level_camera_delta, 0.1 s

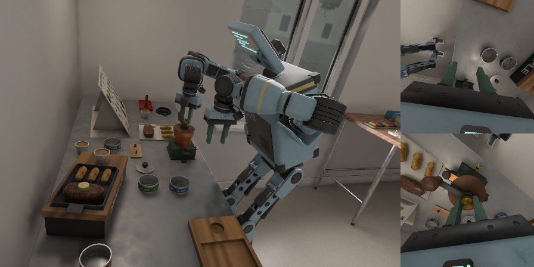R 6 457 1091, -1 100 -1, 88 0 -47, 27. L 126 415 844, -1 100 0, -95 -1 -31, 46. Base. Camera 637, 7 43 90, 99 -16 0

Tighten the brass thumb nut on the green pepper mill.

R501500502499554500473 L500499501500500500500 B500500500
